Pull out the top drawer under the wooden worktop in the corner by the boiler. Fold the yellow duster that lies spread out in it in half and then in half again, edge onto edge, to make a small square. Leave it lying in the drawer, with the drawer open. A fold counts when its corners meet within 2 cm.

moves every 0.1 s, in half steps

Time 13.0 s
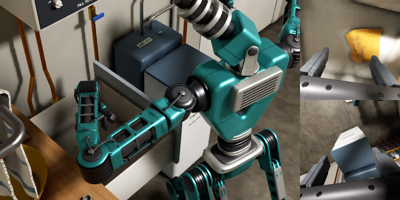C545 R568758603500600500417500445094e640718611 L457794497499600500432499426090e470736425

L496504502500496498500
L492508505500488498497
L487514509500478500500
L483522511500470502500
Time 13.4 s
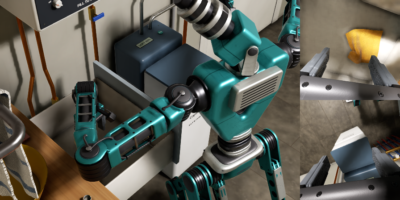C545 R568758603500600500417500445094e640718611 L455796499500600500442500419087e469735426

L481526513500466500497
L479526515500464500495
L479524515500464500500
L481524515500464500500
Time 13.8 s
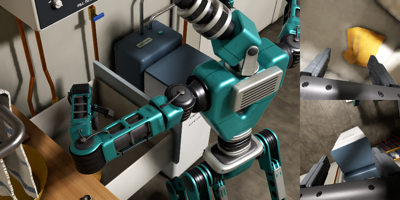C545 R568758603500600500417500445094e640718611 L451801501500600499463500407082e465733431

L481526515502464500500
L479526515502464502495
L479526515500464502500
L479526513500464500500
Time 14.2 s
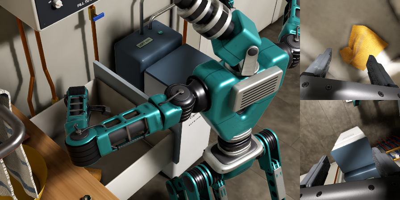C545 R568758603500600500417500445094e640718611 L446808505500600500495500400077e461732436

L479526513500466500500
L481526513500466500495
L481528513502464500500
L481530511502464500497
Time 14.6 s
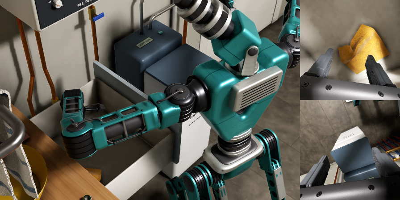C545 R568758603500600500417500445094e640718611 L442814508500600500519500402072e458732441

L481532509500464500500
L483534507500464500497
L484538505500464500500
L484542501500464500495
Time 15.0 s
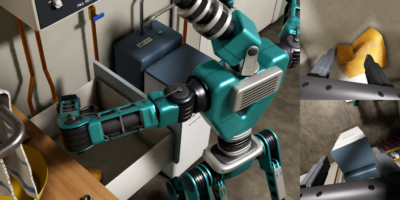C545 R568758603500600500417500445094e640718611 L437823509500600500549500413062e456732447

L486546497500466502500
L488552493500466502496
L489554491502466500500
L489550489502468500500
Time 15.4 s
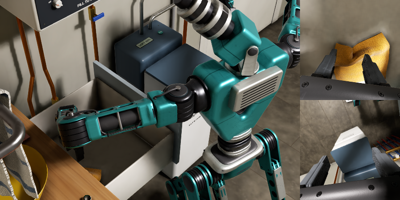C545 R568758603500600500417500445094e640718611 L435834507500600500570500429057e454734452

L493538491500476500500
L496524496500486500500
L498510498500492500500
hold
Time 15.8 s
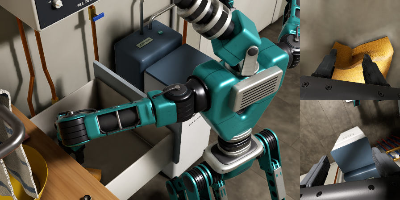C545 R568758603500600500417500445094e640718611 L434839507500600500577500437057e453736454

L500500500
hold
L500502500
L500508500
L500518500500498500500
L500528500
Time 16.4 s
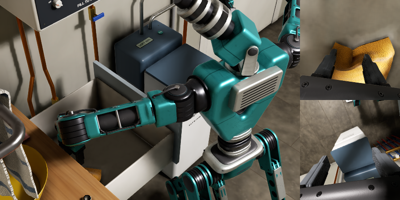C545 R568758603500600500417500445094e640718611 L434841506500600500578500437057e453737455

L500532500500496500500
L502534500500496500500
L502532500500496502500
L500526500500496502497
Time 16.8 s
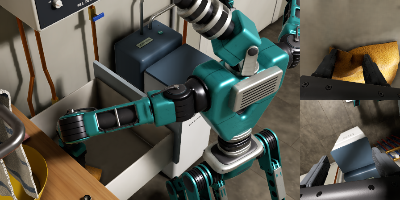C545 R568758603500600500417500445094e640718611 L434848507500600500579500439057e452740460

L500522500500498500496
L500512500502498500509
hold
L500506500500500500500
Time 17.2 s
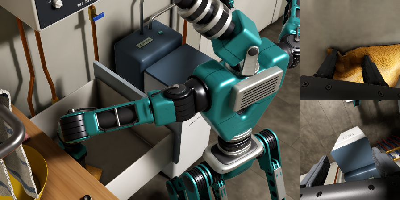C545 R568758603500600500417500445094e640718611 L434851506499600500580501441053e452741461

hold
hold
hold
L502504500500500500507
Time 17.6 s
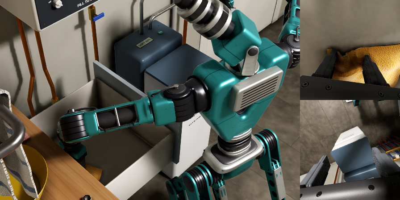C545 R568758603500600500417500445094e640718611 L434851507499600500580500441061e452741461

hold
hold
hold
L502504498500502500508
hold
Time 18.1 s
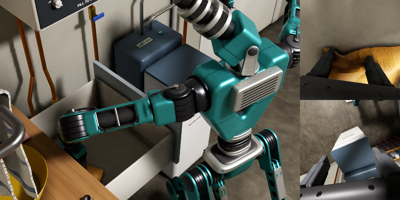C545 R568758603500600500417500445094e640718611 L434851507499600500580500440071e452741461

hold
hold
L500504498500500500508
hold
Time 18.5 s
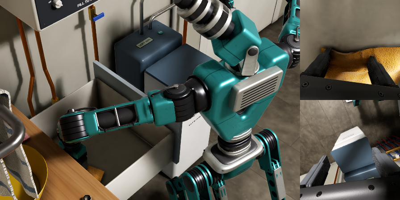C545 R568758603500600500417500445094e640718611 L434851507499600500580500440079e452741461

hold
hold
L502506498500500500508
hold
hold
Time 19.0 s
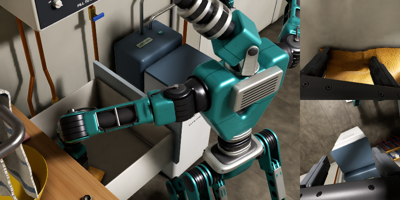C545 R568758603500600500417500445094e640718611 L434851507500600500580500440087e452741461

hold
L502504496500500500508
hold
hold
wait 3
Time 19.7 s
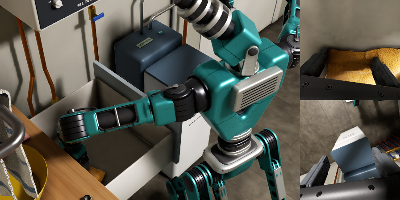C545 R568758603500600500417500445094e640718611 L434851507500600500580500440094e452741461

L510504507500502500500
L517504515500504500500
R500500500 L526504526500506500500
L532504532500508500500
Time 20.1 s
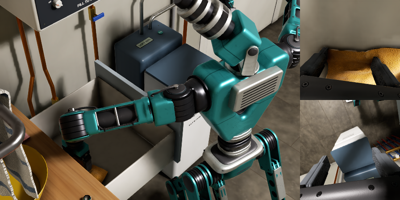C545 R568758603500600500417500445094e640718611 L437851510500600500579500438094e452741463

L534504536500510500500
L535504539502510500500
L535504539502508500500
L536504537500508500500
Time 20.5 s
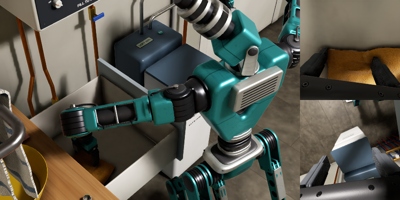C545 R568758603500600500417500445094e640718611 L444851518500600500574500433094e451742468

L536504537500510500500
L537504539502510500500
L535504539502508500500
L535504539500508500500
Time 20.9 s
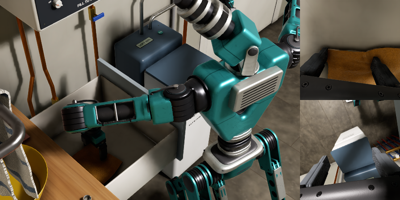C545 R568758603500600500417500445094e640718611 L452851526500600500569500428094e451744474

L535504539500510500500e502506536
L536504537502510500500e502504536
L530504532502508500500
L522504524
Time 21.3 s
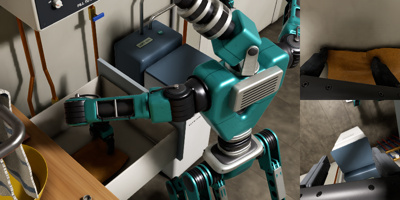C545 R568758603500600500417500445094e640718611 L458851533500600499565500424094e451745481

L513504515502502500500
hold
hold
L502504500
L502502500500500500497
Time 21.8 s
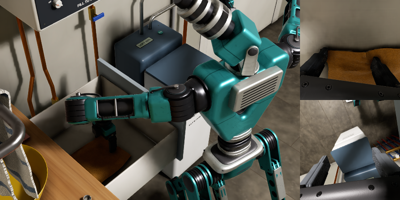C545 R568758603500600500417500445094e640718611 L460851535500600500564500423094e451745482

L500492500
L500476500502500500496
L500454498502502500500
L502438496500508500500
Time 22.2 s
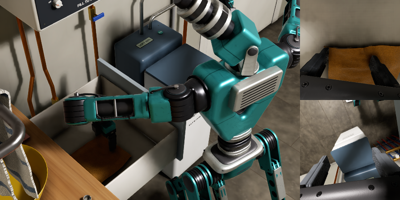C545 R568758603500600500417500445094e640718611 L460845535500600500563500422090e451743479

L503438492500520500500
L505448488500530500500e496468472
L505460486500534500500
L505470484498534500500
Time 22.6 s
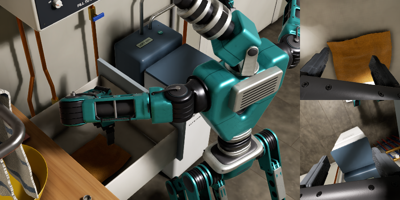C545 R568758603500600500417500445094e640718611 L461833533499600501546501411090e450736473

L507476484498534500500
L507476484500536500500
L505474484500536500500
L505476484500534500500
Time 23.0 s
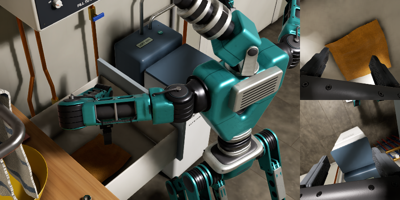C545 R568758603500600500417500445094e640718611 L463827529499600500520500402090e450734467

L505476486500534500500
L505476484498536500500
L507474484498536500500
L507476484500534500500e503488478
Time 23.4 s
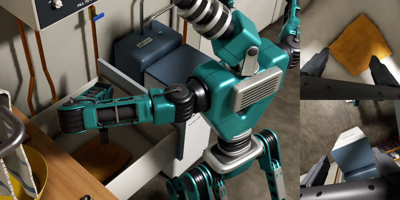C545 R568758603500600500417500445094e640718611 L464822525499600500492500400090e451732462

L505476484500534500500e503486478
L505476484500534500500
L507476484498534500500
L505476484498536500500
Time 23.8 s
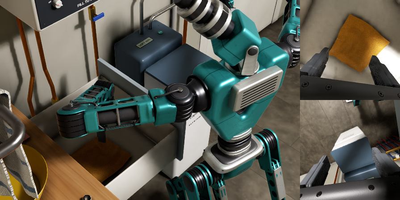C545 R568758603500600500417500445094e640718611 L465816522499600500466500406090e452730457

L505476484500536500500
L507476484500534500500
L507476486500532500500
L505478486500530500500
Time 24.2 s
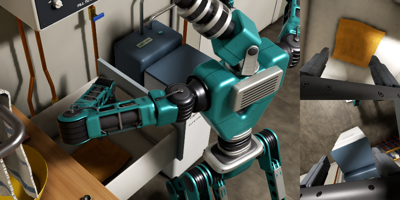C545 R568758603500600500417500445094e640718611 L467811519499600500445500417090e454730451

L503484488498524500500
L502490494498516500500
L500496498
hold
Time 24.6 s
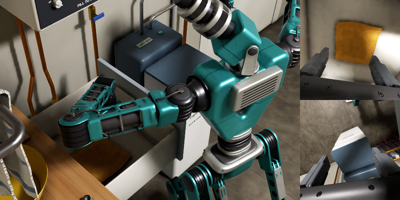C545 R568758603500600500417500445094e640718611 L467808517499600500432499427090e455730448

L500500500
hold
L500502500500500500497
L494508496
L487520491
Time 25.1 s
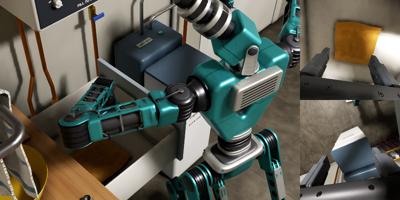C545 R568758603500600500417500445094e640718611 L466809516499600500432499427087e455730448

L475538486502498498494
L463556479502498498486
L454568473502500498500
L452572471502500498492
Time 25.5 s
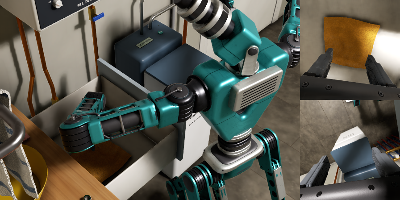C545 R568758603500600500417500445094e640718611 L459820512501600501433501426073e456732446

L450576471502498498500
L450576473502498500493
L454568473502498500500
L460558475e497516512
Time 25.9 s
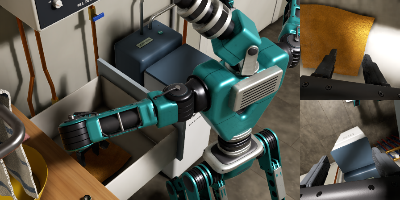C545 R568758603500600500417500445094e640718611 L447839505502600502434503425058e455734449

L471542484e500518506
L483526491e500514504
L492510495e498500506
Le500498500
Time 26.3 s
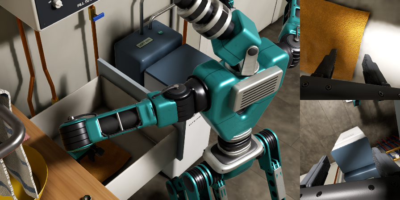C545 R568758603500600500417500445094e640718611 L444843503502600503434503425058e454737451

hold
L500500498500500498500
hold
hold
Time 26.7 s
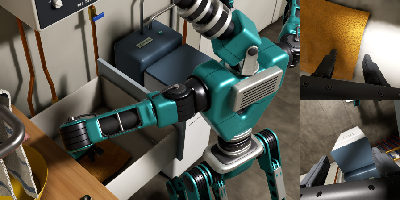C545 R568758603500600500417500445094e640718611 L444843503503600503434504425058e454737450

L500508502
L500518502
L500526500
L502530498
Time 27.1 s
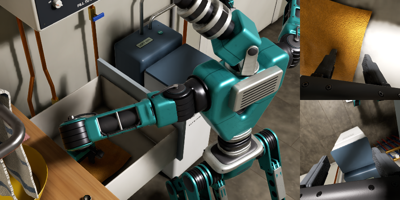C545 R568758603500600500417500445094e640718611 L444848503503600503434504425058e454738453

L500526500
L500520500
L500510500
hold
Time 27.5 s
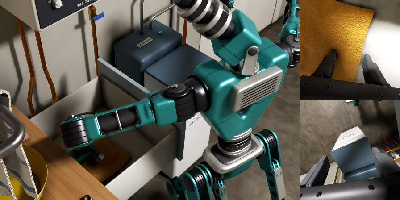C545 R568758603500600500417500445094e640718611 L444851503503600503434504425058e453740455

hold
L502504500500500500497
hold
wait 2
L500504498498500502497
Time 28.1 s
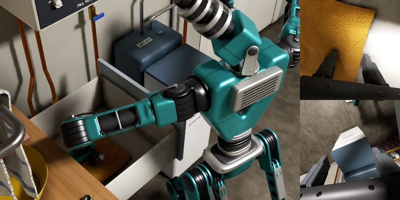C545 R568758603500600500417500445094e640718611 L444851504503600504434505425055e453740455

hold
L498504496500500500497
hold
L498504496498500500497
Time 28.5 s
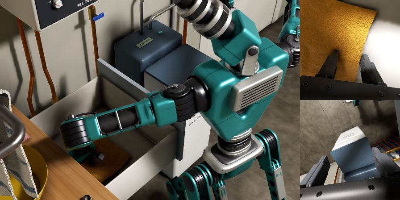C545 R568758603500600500417500445094e640718611 L444851504503600504434505425049e453740455

hold
L500504498498500502497
hold
hold
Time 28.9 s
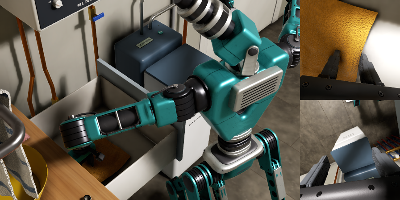C545 R568758603500600500417500445094e640718611 L444851504502600504434504425043e453740455

hold
L500504498498500500497
L500504498498500500496
hold
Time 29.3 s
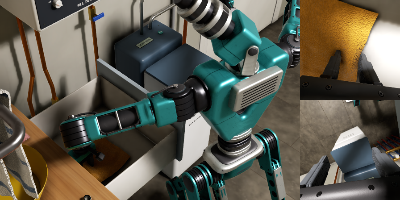C545 R568758603500600500417500445094e640718611 L444851504503600503434504425039e453740455

L498504496500500500497
hold
L500504496498500502497
hold
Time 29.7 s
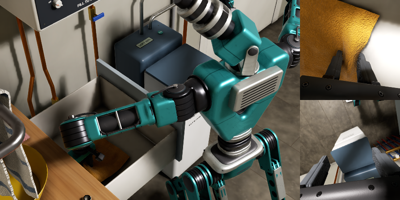C545 R568758603500600500417500445094e640718611 L444851504502600504434504425034e453740455

hold
hold
L500504498500500500497
L500504498500500500496
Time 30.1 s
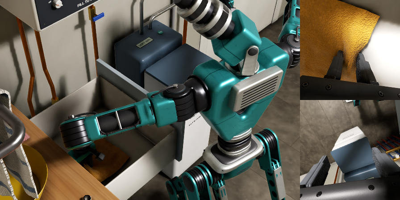C545 R568758603500600500417500445094e640718611 L444851504502600504434504425031e453740455

L500504496498500500500
L500504496498500500497
hold
L498504496498500500497
